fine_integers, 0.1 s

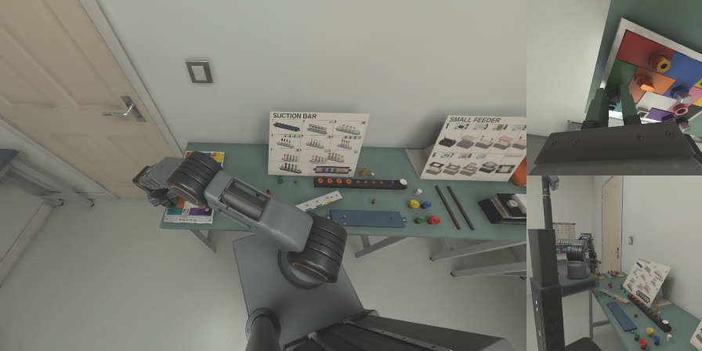R 455 424 41, 0 -1 -100, 19 -98 1, 21. Base. Camera 7 146 785, 52 -16 -84, -30 -95 0
45488,42400,4136,31229,2915,-7,2136,0,0,0

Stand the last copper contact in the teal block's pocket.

45399,42129,5722,31228,2917,-15,2436,-13,0,3
